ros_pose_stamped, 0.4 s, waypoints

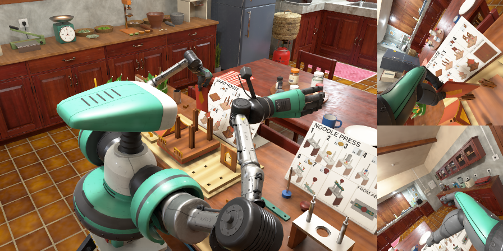R 478 -233 597, 90 38 -20, 43 -86 29, 96, tips 15 -12 123, 21 106 124, 4 106 125, -13 107 122, -28 104 102. L 636 425 332, -1 31 -95, -100 -7 -1, 2, tips 15 -36 125, 24 -51 126, 6 -54 125, -10 -43 56, -22 -42 51. Base. Camera -274 -742 986, 50 70 -51, 82 -58 0
right_pose: {position: {x: 0.4777, y: -0.2331, z: 0.5974}, orientation: {x: -0.728, y: -0.266, z: -0.631, w: 0.031}}
right_gripper: {position: 0.0960}
right_thumb: {thumb_x: 0.0149, thumb_y: -0.0120, thumb_z: 0.1231}
right_index: {index_x: 0.0211, index_y: 0.1056, index_z: 0.1242}
right_middle: {middle_x: 0.0039, middle_y: 0.1063, middle_z: 0.1253}
right_ring: {ring_x: -0.0125, ring_y: 0.1067, ring_z: 0.1216}
right_little: {little_x: -0.0281, little_y: 0.1044, little_z: 0.1022}
left_pose: {position: {x: 0.6364, y: 0.4251, z: 0.3324}, orientation: {x: -0.723, y: 0.673, z: 0.110, w: 0.108}}
left_gripper: {position: 0.0017}
left_thumb: {thumb_x: 0.0145, thumb_y: -0.0360, thumb_z: 0.1249}
left_index: {index_x: 0.0239, index_y: -0.0509, index_z: 0.1258}
left_middle: {middle_x: 0.0056, middle_y: -0.0543, middle_z: 0.1246}
left_ring: {ring_x: -0.0100, ring_y: -0.0429, ring_z: 0.0556}
left_little: {little_x: -0.0219, little_y: -0.0419, little_z: 0.0508}
base: {forward: 0.0000, left: 0.0000, turn_left: 0.000}

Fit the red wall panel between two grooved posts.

right_pose: {position: {x: 0.4776, y: -0.2332, z: 0.5974}, orientation: {x: -0.728, y: -0.266, z: -0.631, w: 0.031}}
left_pose: {position: {x: 0.6410, y: 0.4236, z: 0.3245}, orientation: {x: -0.754, y: 0.639, z: 0.104, w: 0.112}}
left_gripper: {position: 0.0000}
left_thumb: {thumb_x: 0.0181, thumb_y: -0.0480, thumb_z: 0.1211}
left_index: {index_x: 0.0231, index_y: -0.0485, index_z: 0.1239}
left_middle: {middle_x: 0.0061, middle_y: -0.0513, middle_z: 0.1234}
left_ring: {ring_x: -0.0102, ring_y: -0.0423, ring_z: 0.0561}
left_little: {little_x: -0.0215, little_y: -0.0419, little_z: 0.0508}
